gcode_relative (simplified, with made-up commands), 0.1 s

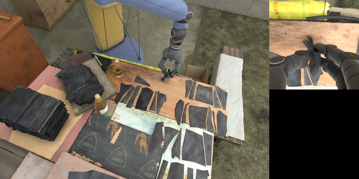R 807 -166 781, 13 -22 -97, 86 51 1, 0, tips 0 -9 174, 15 10 177, -15 9 177. Camera 1189 -718 1651, -41 32 -85, 62 78 0

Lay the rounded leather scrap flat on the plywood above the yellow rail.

G91 G1 X-1.3 Y-1.2 Z0.2 A0.5 B-1.0 C0.2 S0.0
